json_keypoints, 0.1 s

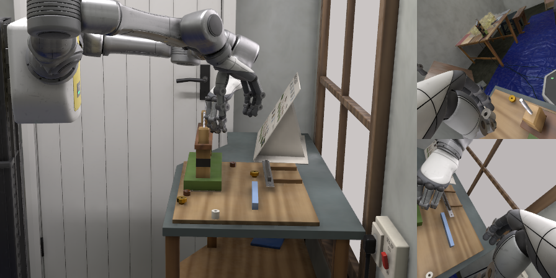R 524 -397 305, 0 0 -100, 90 43 0, 62, tips 12 12 134, 25 90 135, 7 90 136, -11 90 132. L 521 -174 215, 0 -2 -100, 66 75 -1, 13, tips 16 -36 134, 25 -65 135, 6 -65 135, -11 -60 131. Camera 232 -1849 609, 15 96 -25, 99 -15 1
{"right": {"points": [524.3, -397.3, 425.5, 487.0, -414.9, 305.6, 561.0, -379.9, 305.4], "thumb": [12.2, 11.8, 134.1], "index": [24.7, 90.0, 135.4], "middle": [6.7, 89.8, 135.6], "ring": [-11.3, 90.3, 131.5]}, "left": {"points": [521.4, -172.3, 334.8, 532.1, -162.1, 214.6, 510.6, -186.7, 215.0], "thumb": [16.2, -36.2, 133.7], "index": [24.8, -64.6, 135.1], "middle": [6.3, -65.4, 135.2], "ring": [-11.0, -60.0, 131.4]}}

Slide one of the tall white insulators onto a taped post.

{"right": {"points": [524.1, -397.1, 425.3, 486.8, -414.7, 305.4, 560.9, -379.7, 305.2], "thumb": [12.4, 11.9, 134.1], "index": [24.7, 89.9, 135.4], "middle": [6.7, 89.6, 135.6], "ring": [-11.2, 89.6, 131.5]}, "left": {"points": [510.5, -146.2, 378.2, 515.2, -140.9, 258.0, 503.3, -156.9, 258.4], "thumb": [15.2, -45.3, 130.7], "index": [23.9, -57.8, 132.5], "middle": [6.3, -62.1, 133.3]}}
